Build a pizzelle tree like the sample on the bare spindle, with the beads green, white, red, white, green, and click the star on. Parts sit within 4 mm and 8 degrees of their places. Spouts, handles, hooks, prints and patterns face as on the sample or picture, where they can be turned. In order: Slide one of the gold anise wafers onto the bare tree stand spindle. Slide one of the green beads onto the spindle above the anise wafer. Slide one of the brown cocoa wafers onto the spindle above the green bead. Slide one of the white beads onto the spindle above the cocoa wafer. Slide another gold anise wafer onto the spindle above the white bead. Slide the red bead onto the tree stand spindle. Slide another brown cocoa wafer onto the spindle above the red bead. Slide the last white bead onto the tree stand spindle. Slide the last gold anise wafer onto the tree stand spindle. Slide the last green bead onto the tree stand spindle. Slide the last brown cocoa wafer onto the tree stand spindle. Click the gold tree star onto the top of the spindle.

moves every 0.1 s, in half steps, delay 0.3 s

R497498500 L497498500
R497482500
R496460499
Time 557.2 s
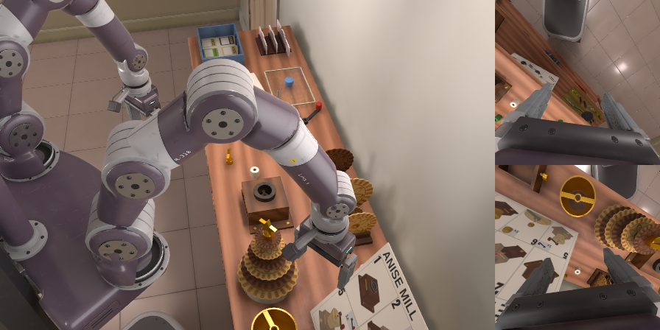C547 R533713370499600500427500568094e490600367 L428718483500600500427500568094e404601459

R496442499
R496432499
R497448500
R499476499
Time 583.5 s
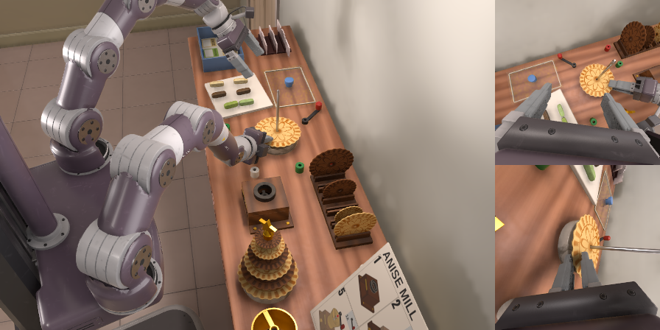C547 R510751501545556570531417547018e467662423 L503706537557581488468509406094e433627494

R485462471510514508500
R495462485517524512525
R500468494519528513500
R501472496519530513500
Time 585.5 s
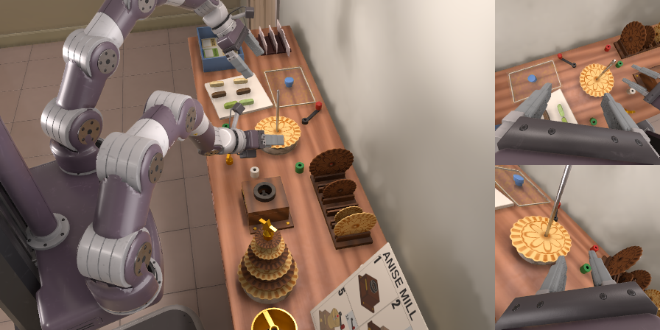C547 R517738488577547543564441450043e459654423 L503706537557581488468509406094e433627494

R519504488521528514500
R519506488521528514500
R519504488519528513500
R519504488519530513500
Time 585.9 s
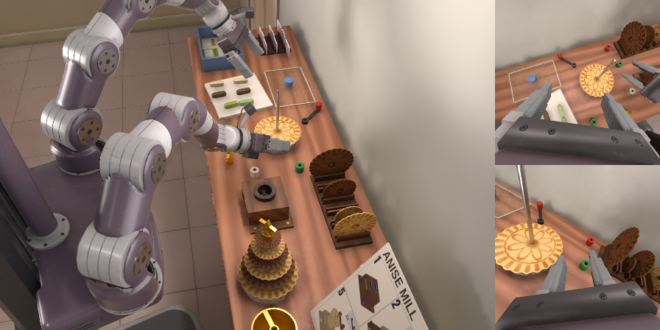C547 R521739486580549534556456430043e460657424 L503706537557581488468509406094e433627494

R519506488519530513500
R518506485519528513500
R520508486521528514500
R519512488521528514500
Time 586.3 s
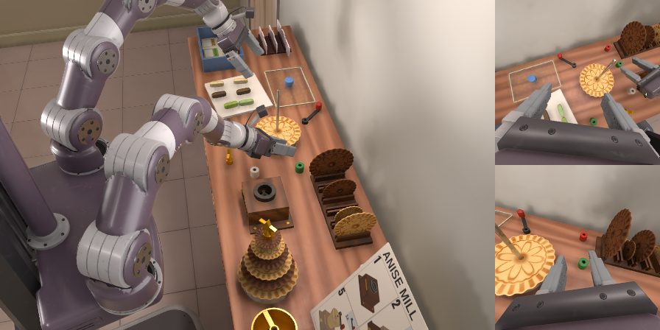C547 R526741484581554523542473414043e462659425 L503706537557581488468509406094e433627494

R519516490519528513500
R521524488519526513500
R518528491514520509500
R511526493509512505500
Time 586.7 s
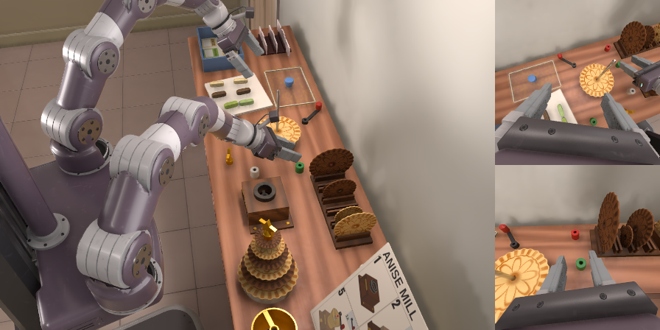C547 R530744481579559514525490404043e465661426 L503706537557581488468509406094e433627494

R506514496
hold
hold
hold
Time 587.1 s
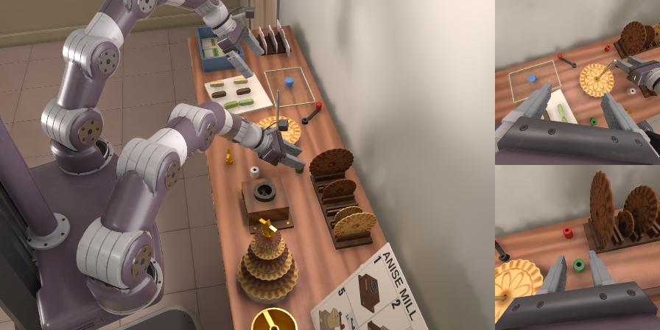C547 R534750480577563509512500401043e468667427 L503706537557581488468509406094e433627494

hold
R501508498
R502516501
R504524499
R506528500
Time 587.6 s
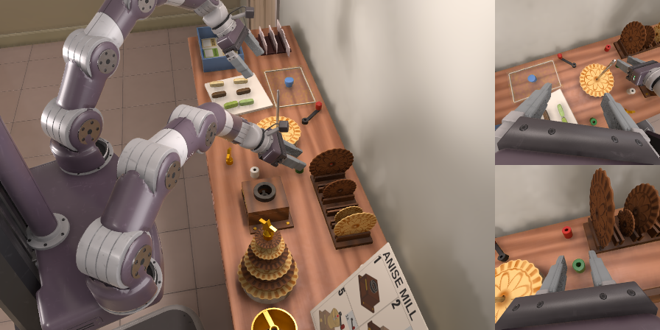C547 R534750480577563510512500401043e468667427 L503706537557581488468509406094e433627494

R504522499500498500500
R501514498
R501504498
hold
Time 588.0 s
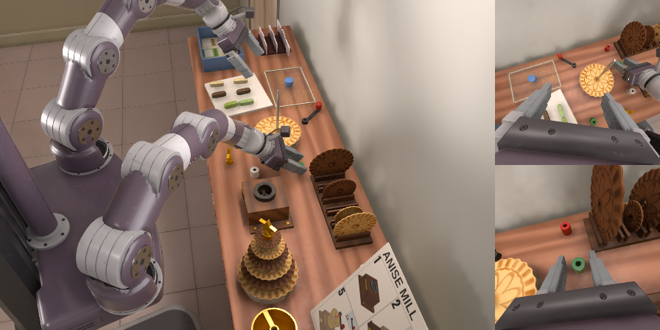C547 R535756481577563509512500401043e469673427 L503706537557581488468509406094e433627494

hold
hold
R499498497500500500479
hold
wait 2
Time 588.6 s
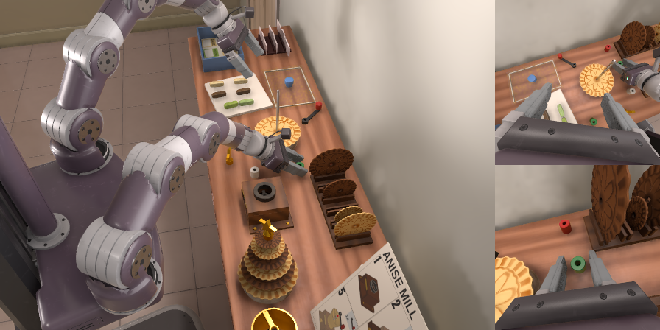C547 R535757481577563510513500401043e469675427 L503706537557581488468509406094e433627494

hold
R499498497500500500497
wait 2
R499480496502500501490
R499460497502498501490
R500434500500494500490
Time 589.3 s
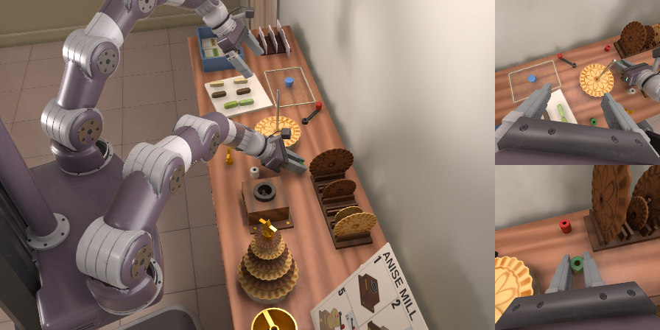C547 R535757481577563510513500401024e469675427 L503706537557581488468509406094e433627494

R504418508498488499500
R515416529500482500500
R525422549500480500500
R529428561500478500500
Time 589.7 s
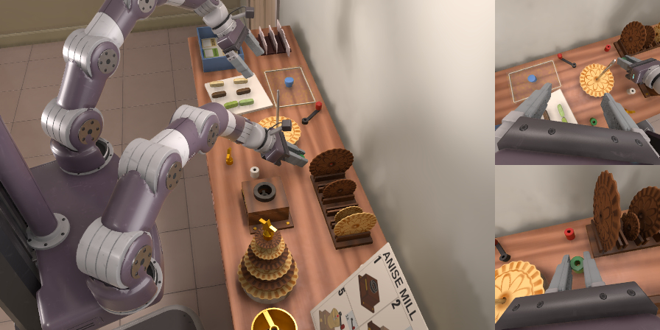C547 R536747481577563513516500401024e469667426 L503706537557581488468509406094e433627494

R525432568502476501500
R506430568502476501500
R484428562503476499500
R465426558503476499500
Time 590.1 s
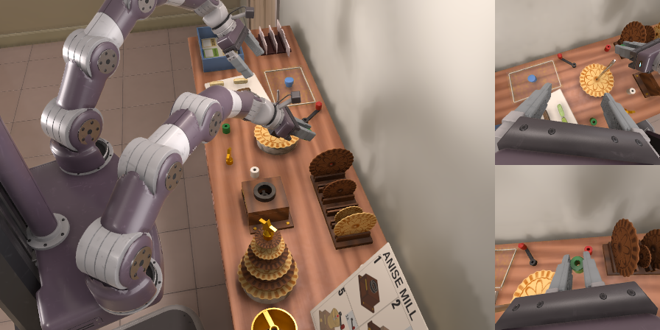C547 R541731493574563524531499405024e471659425 L503706537557581488468509406094e433627494

R452428551500476500500
R442434545500476500500
R440442538502478501500
R452454528502484501500
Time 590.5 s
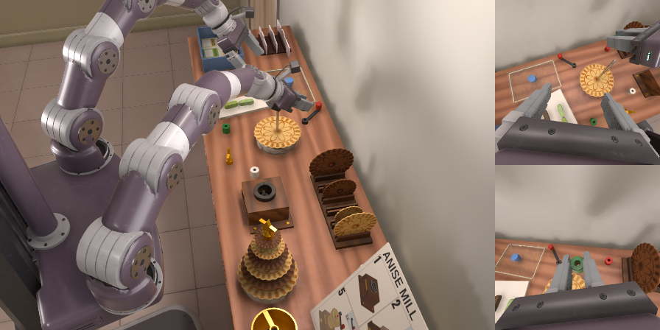C547 R537716507568563537548500412024e470654427 L503706537557581488468509406094e433627494

R467470514500490500500
R483484505
hold
hold
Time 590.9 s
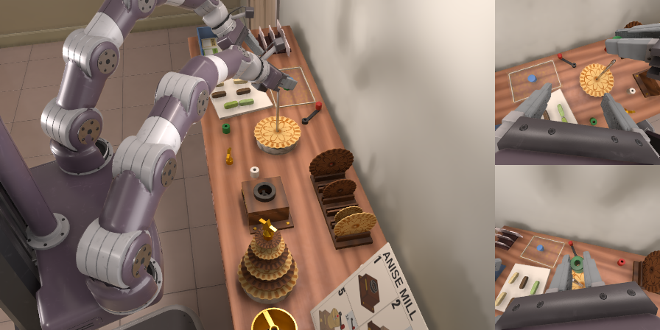C547 R526705515562563547560500420024e465647426 L503706537557581488468509406094e433627494

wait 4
R498496495
hold
hold
hold
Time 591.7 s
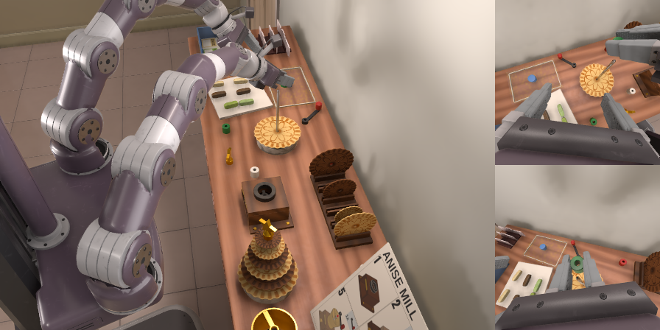C547 R525704516562563547560500420024e465646426 L503706537557581488468509406094e433627494

R482508491
R468518489
R474522491
R489520494
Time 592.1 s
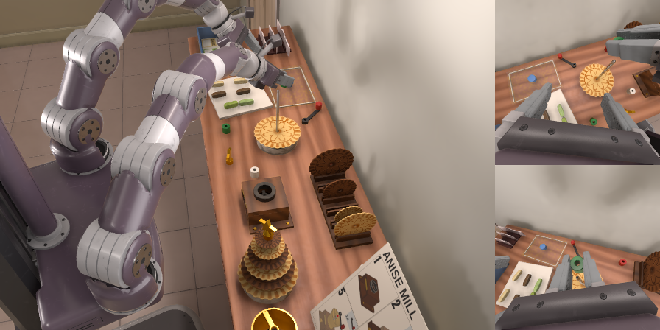C547 R524704515562563547560500420024e464645426 L503706537557581488468509406094e433627494

R499512496
hold
hold
hold
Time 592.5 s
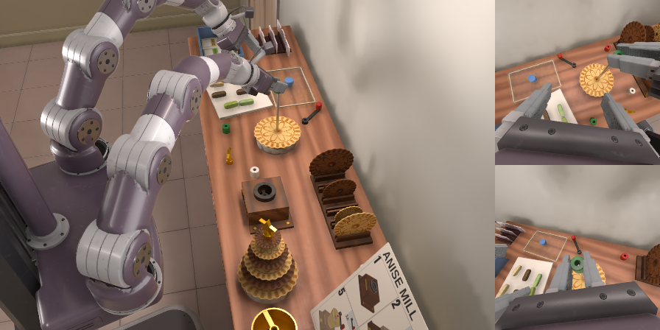C547 R520709514562563547560500420024e462645426 L502706537557581488468509406094e433627494

R498516495
R499536497
R499556497
R499568497
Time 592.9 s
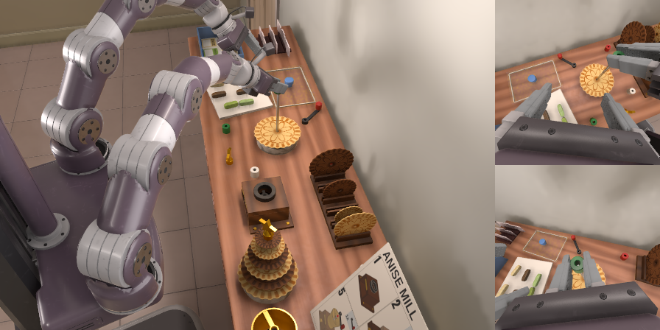C547 R520710514562563547560500420024e462646426 L503706537557581488468509406094e433627494

R499574497
R499574497
R499576497
R499574497
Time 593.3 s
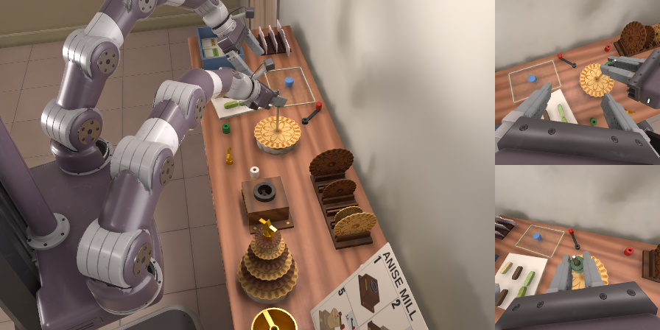C547 R520723514562563547560500420024e463653428 L503706537557581488468509406094e433627494

R499566497
R497552497
R498534495
R499516496500500500512
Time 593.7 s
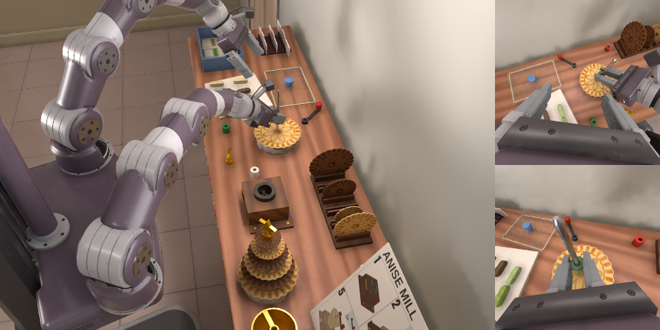C547 R520741514562563547560500420024e464669431 L503706537557581488468509406094e433627494

R499504496
hold
hold
hold
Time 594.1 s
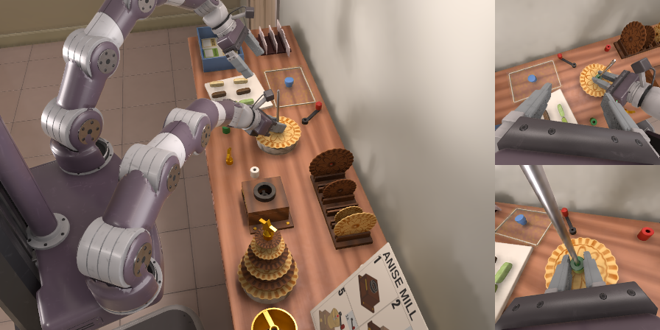C547 R520747514562563547560500420036e464673431 L503706537557581488468509406094e433627494

R499498497
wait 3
R485490484
R470482470
R464472451502504501500
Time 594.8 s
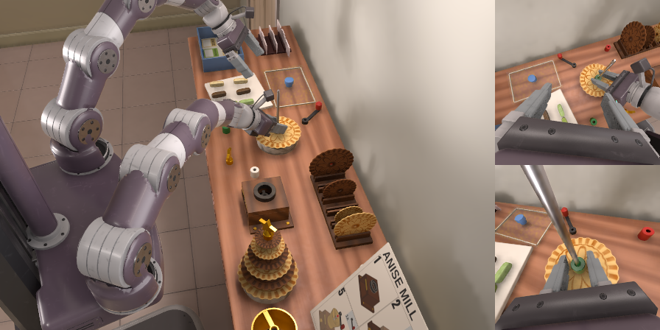C547 R520747514562563547560500420036e464674431 L503706537557581488468509406094e433627494

R471464432499510502500
R501460420499518504500
R533460412498526506490
R549460409495530507500
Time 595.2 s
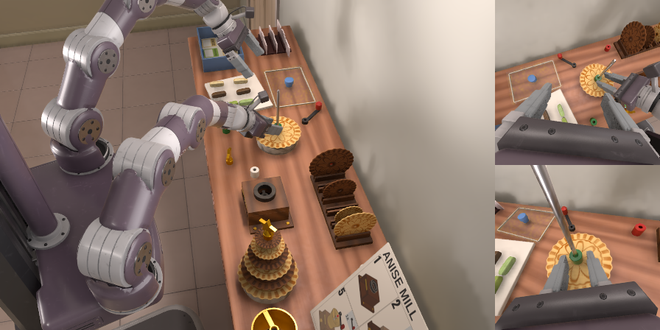C547 R515744509562563547559501420036e461666428 L503706537557581488468509406094e433627494

R552460408495530507500
R549458409495530507500
R549458409496530505500
R554466413496528505500
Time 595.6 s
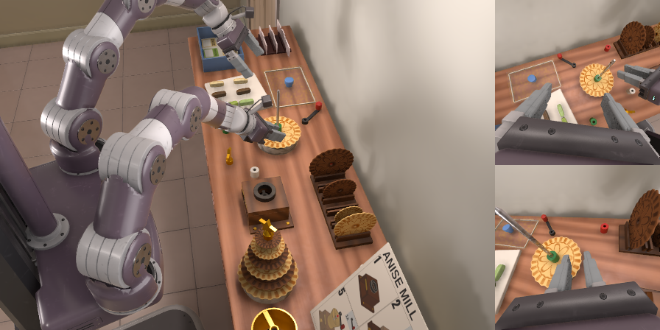C547 R520735492567566535545502411026e462652421 L503706537557581488468509406094e433627494

R557478423496526505500
R547496451499518504500
R533508478499510502500
R516508491
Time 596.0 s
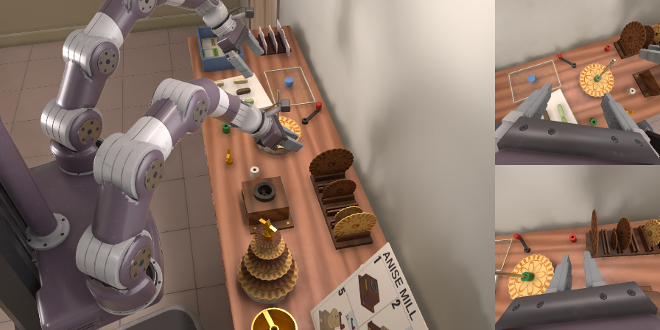C547 R531727473569569520526501404026e467642414 L503706537557581488468509406094e433627494

hold
hold
hold
R507504498
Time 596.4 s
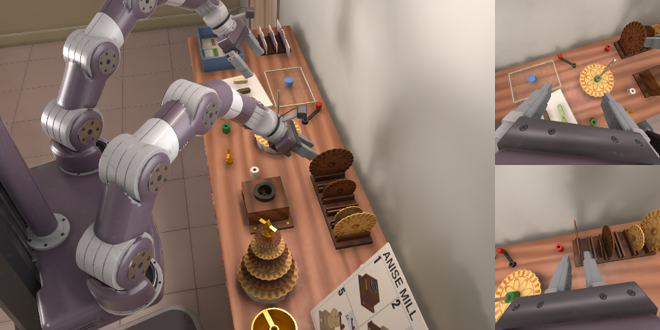C547 R539728467569571513518501402026e471642413 L503706537557581488468509406094e433627494

R517512500498500499500
R525520502
R527522503
R521518501
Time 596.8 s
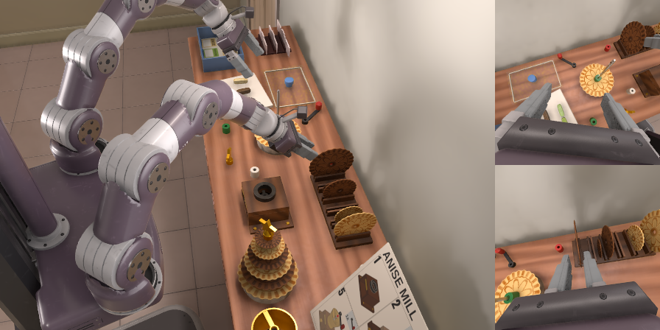C547 R539728467570571513518501402026e471643413 L503706537557581488468509406094e433627494

R513510498
R505504498
hold
hold
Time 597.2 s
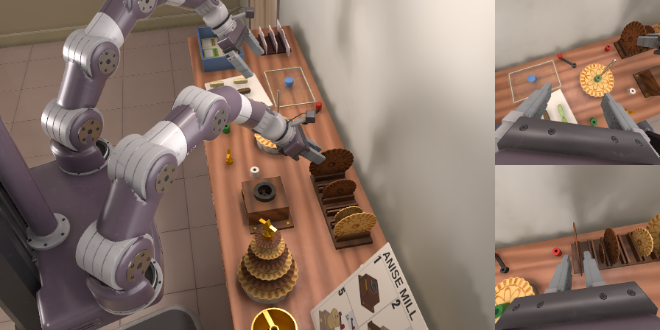C547 R545733468570571512517499402026e475648415 L503706537557581488468509406094e433627494

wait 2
R498498499
R497498501500500500483
R497498501
hold
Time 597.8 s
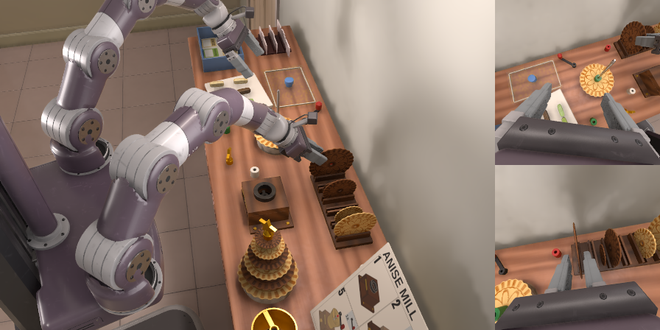C547 R546734468570571512518500402026e475649415 L503706537557581488468509406094e433627494

hold
R499498496500500500506
hold
hold
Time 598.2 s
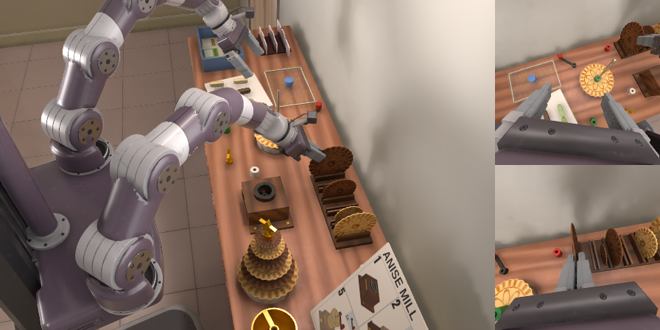C547 R546734469570571512518500402007e475649416 L503706537557581488468509406094e433627494

hold
R499498497502500501512
hold
R499498497500500500500
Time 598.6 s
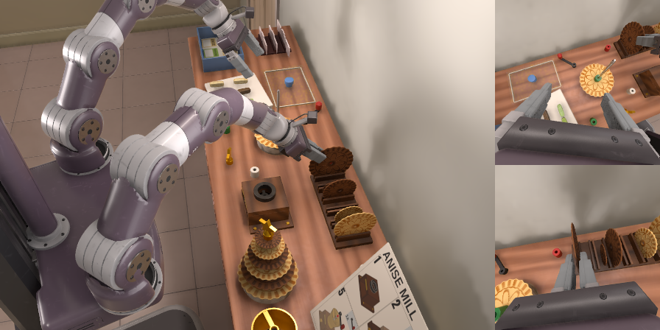C547 R546734469570571512518499402013e475649416 L503706537557581488468509406094e433627494

hold
R495494496
R489488494
R482480491
R474474489
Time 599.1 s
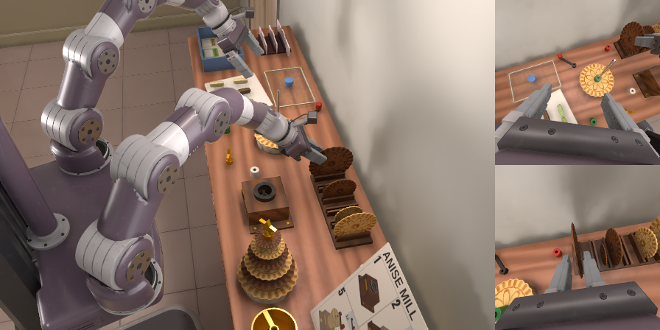C547 R546734469570571512517500402025e475649416 L503706537557581488468509406094e433627494

R476474489
R482480491
R489488494
hold
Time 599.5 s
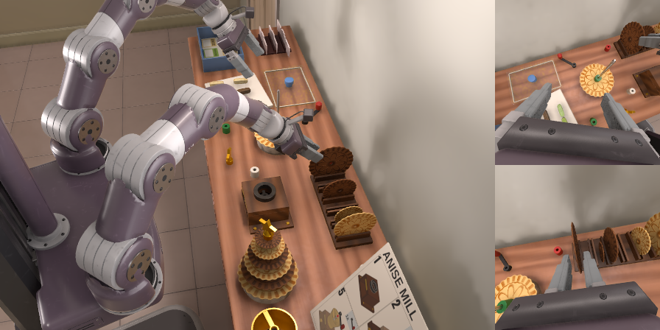C547 R542730468570571512518500402025e473645414 L503706537557581488468509406094e433627494

R499498497
hold
hold
R499498497500500500540
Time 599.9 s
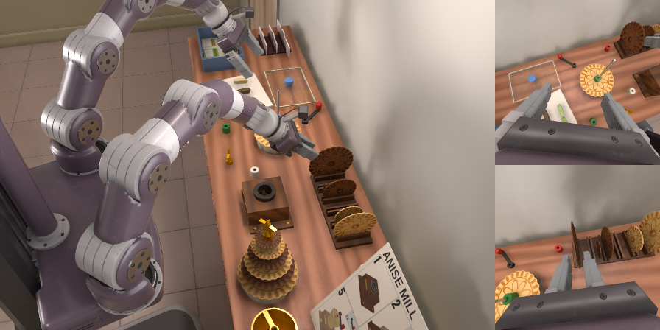C547 R540728467570571512518500402025e471642413 L503706537557581488468509406094e433627494

R499498497500500500540
R499498497500500500540
R499498497500500500512
hold
hold
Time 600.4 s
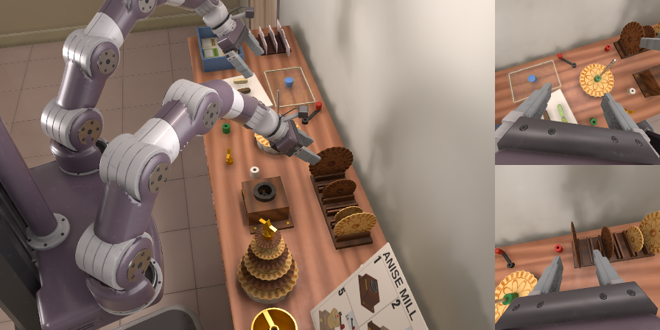C547 R540728467570571512518500402067e471642414 L503706537557581488468509406094e433627494

hold
hold
R499498496500500500478
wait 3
R503502499503500499477
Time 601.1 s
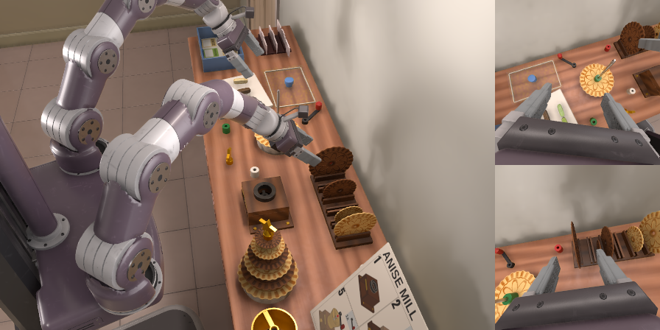C547 R540728467569571512518499402058e471642414 L503706537557581488468509406094e433627494

R509508499
R517516500
R525522502
R523522502
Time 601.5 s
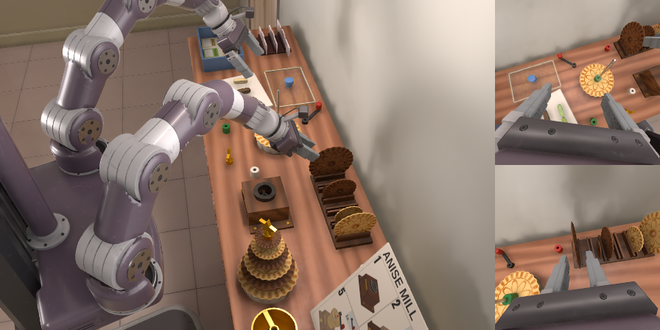C547 R540728467570571512518500402025e472642414 L503706537557581488468509406094e433627494

R515516501
R507508498
R503500499
hold
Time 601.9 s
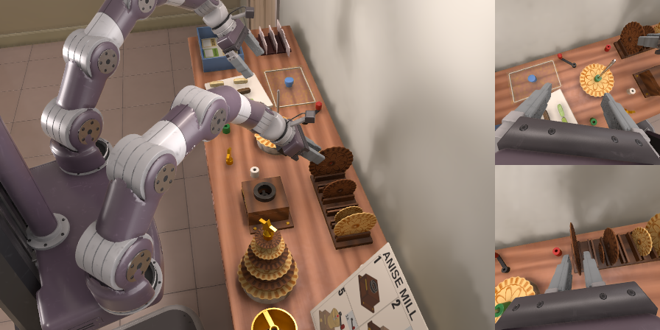C547 R545733468570571512517500402025e475647415 L503706537557581488468509406094e433627494

hold
hold
hold
R498498499
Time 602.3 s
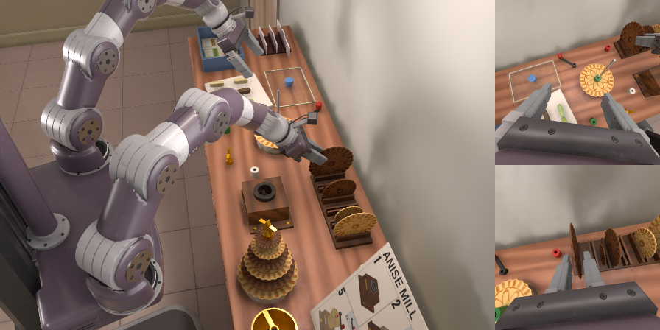C547 R546734468570571513517500402025e475649415 L503706537557581488468509406094e433627494

R497498501500500500485
hold
hold
hold
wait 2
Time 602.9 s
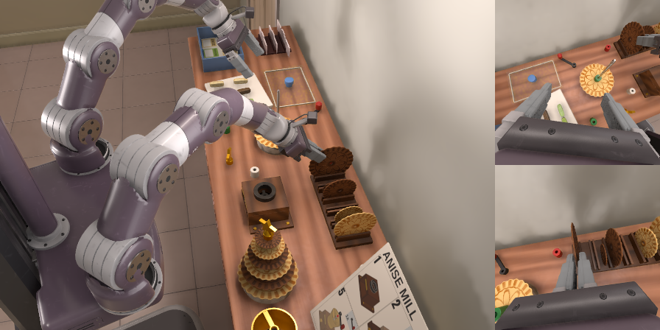C547 R546734469570571512518500402010e475649416 L503706537557581488468509406094e433627494

hold
R499498497500500500503
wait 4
R499498496502500501494
hold
R499498497
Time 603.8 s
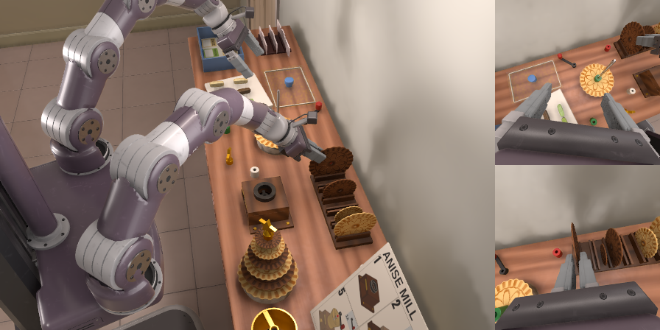C547 R546734469570571512517500402013e475649416 L503706537557581488468509406094e433627494

hold
hold
hold
hold
R499486497
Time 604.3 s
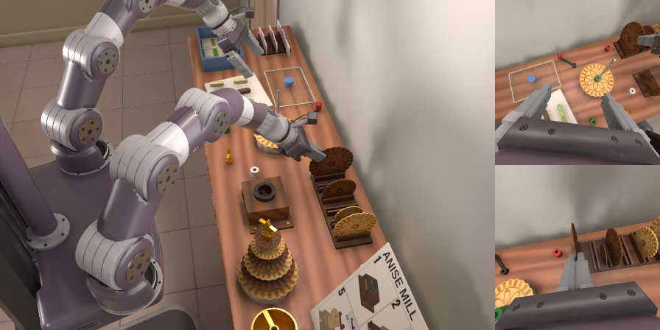C547 R546734469569571513517501402004e475649416 L503706537557581488468509406094e433627494

R499470497
R497456497498500499500
R497448497495498496500
R493454495486492491500
R491466497476488485500
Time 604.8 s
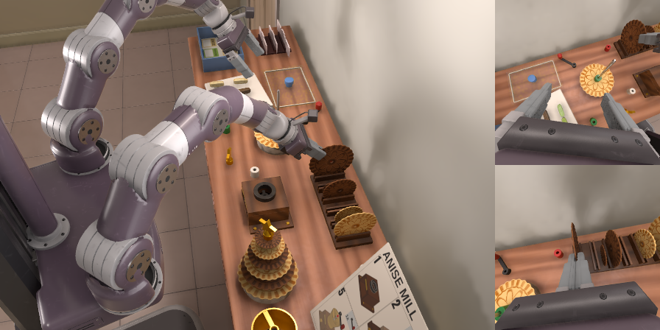C547 R546730469569571513518500402004e475645415 L503706537557581488468509406094e433627494

R489476496473486482500
R488482498471486481500
R488484498471486481500
R488486498471486481500
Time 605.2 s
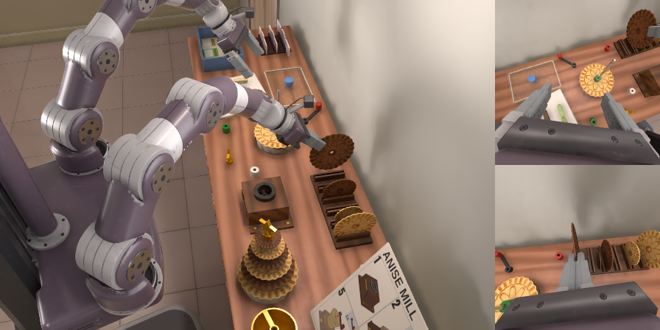C547 R544722468573567509522489403004e472642415 L503706537557581488468509406094e433627494

R488486498473486482500
R487484500473486482500
R488484498471486481500
R488484498471488481500
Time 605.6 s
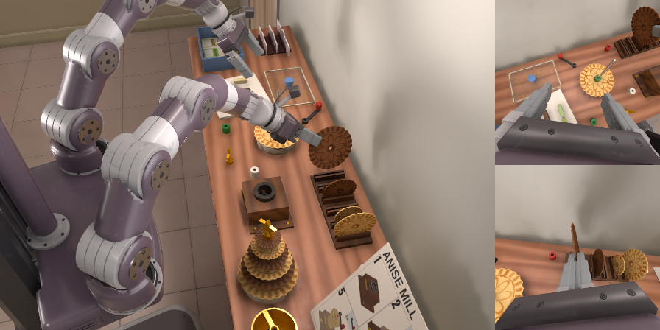C547 R542719469581558504530465411004e469643417 L503706537557581488468509406094e433627494

R487484500471488481500
R487484500471488481500
R487484500469488480500
R489484500469488479500
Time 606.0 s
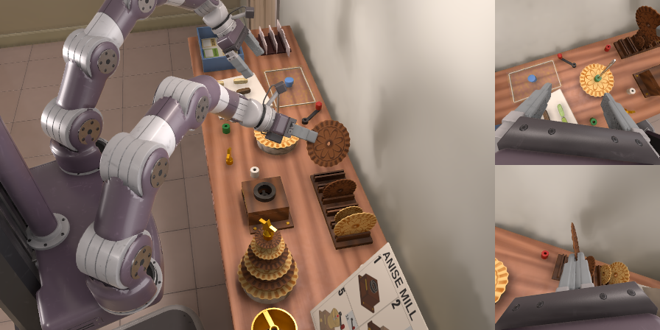C547 R540716469588547501532442425004e466644419 L503706537557581488468509406094e433627494

R489484502471490479500
R489484502471490481500
R489482502471490481500
R487482502471490479500
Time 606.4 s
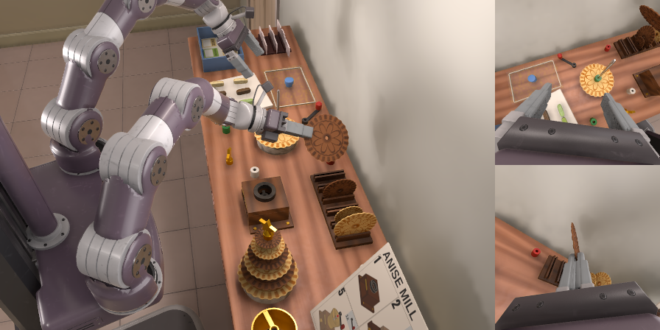C547 R537712470595531501527420446004e462647422 L503706537557581488468509406094e433627494

R487484502471490479500
R489484502469490479500
R488482504471492479500
R488482504471492479500
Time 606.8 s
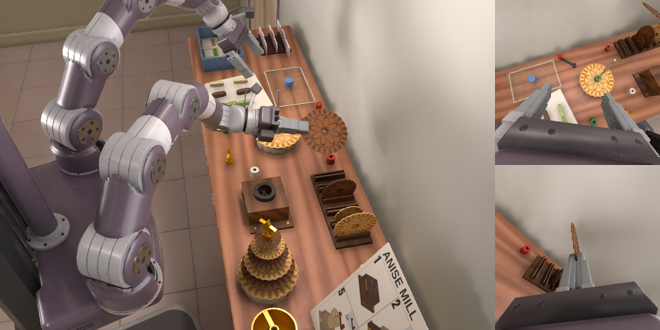C547 R534709471598518502517407467004e460650424 L503706537557581488468509406094e433627494

R490482505471492479500
R490484505471492479500
R487482506471492479500
R487482506470492477500
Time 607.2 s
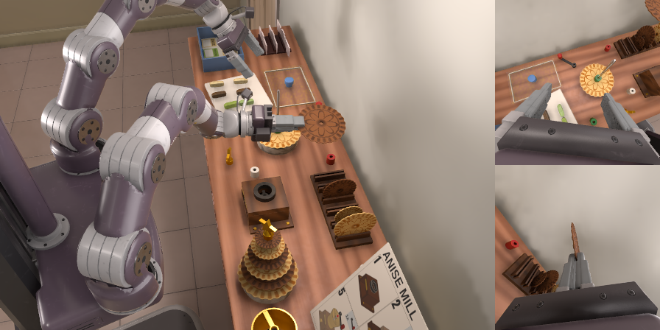C547 R532706472600505506506401487004e459652425 L503706537557581488468509406094e433627494

R489482507470494477500
R491482507472494477500
R490482509472494477500
R490482509472494477500
